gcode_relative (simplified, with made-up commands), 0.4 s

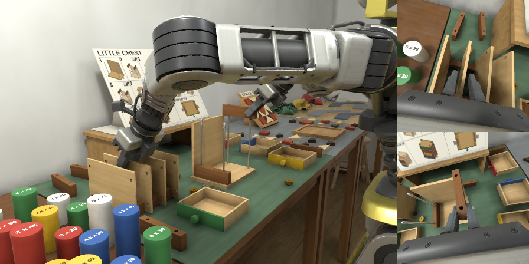R 409 -87 201, 68 1 -73, 2 -100 0, 17. L 541 315 107, 57 1 -82, 1 -100 0, 26. Base. Camera -81 825 383, 59 -77 -23, -79 -61 0

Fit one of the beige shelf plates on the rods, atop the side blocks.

T1 G91 G1 X-0.3 Y-0.6 Z-67.1 A0.0 B0.0 C0.0 S0.0
T2 G91 G1 X0.4 Y0.2 Z-7.9 A0.0 B0.0 C0.0 S0.1
